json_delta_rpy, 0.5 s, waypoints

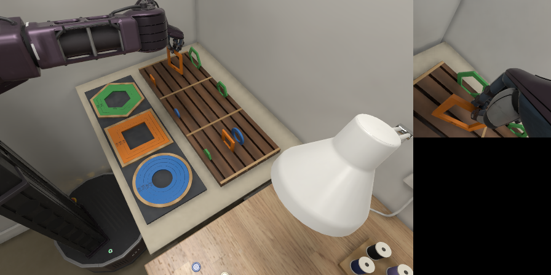R 592 -55 995, -3 0 -100, 97 -23 -3, 2, tips 12 30 104, 20 43 106, 6 46 105, -8 34 48, -18 34 44. Base. Camera 78 -711 1567, 42 40 -82, 68 -73 -1

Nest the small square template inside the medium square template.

{"arm": {"position": {"x": -109.4, "y": -46.6, "z": 11.1}, "rotation": {"roll": 1.7, "pitch": 15.9, "yaw": 10.0}, "grip": 0.00, "thumb": {"thumb_x": 5.0, "thumb_y": 14.0, "thumb_z": -5.0}, "index": {"index_x": -1.4, "index_y": -3.2, "index_z": -1.4}, "middle": {"middle_x": -1.0, "middle_y": -5.2, "middle_z": -2.9}, "ring": {"ring_x": 0.0, "ring_y": 1.0, "ring_z": -1.0}, "little": {"little_x": 0.0, "little_y": 1.0, "little_z": -1.0}}}
